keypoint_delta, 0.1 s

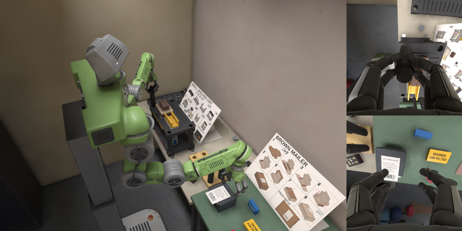R 266 1017 709, -1 100 0, 54 1 -84, 67, tips 19 -41 146, 18 41 146, -18 41 146, -18 -41 146. L -186 945 1493, 1 100 -1, 92 -1 39, 12, tips 19 14 146, 18 -14 146, -18 -14 146, -18 15 145. Base. Camera 2022, -2 62 78, 100 3 0

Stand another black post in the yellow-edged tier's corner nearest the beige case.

R500500500498500503503500496t500500500i500500500m500500500r500500500 L499507499489500496510500505t499493497i502511495m502511496r502489496 B500500500
